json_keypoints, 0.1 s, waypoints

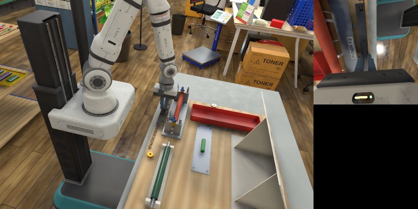R 335 141 43, 0 0 -100, -100 2 0, 11. Base. Camera 439 -695 733, -13 77 -63, 97 23 7
{"arm": {"points": [334.5, 141.2, 163.2, 350.5, 141.1, 43.3, 319.7, 141.7, 43.2]}, "base": [0.0, 0.0, 0.000]}

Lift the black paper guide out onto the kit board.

{"arm": {"points": [334.3, 141.0, 145.2, 345.1, 141.1, 25.3, 325.1, 141.6, 25.2]}, "base": [0.1, 0.0, 0.000]}
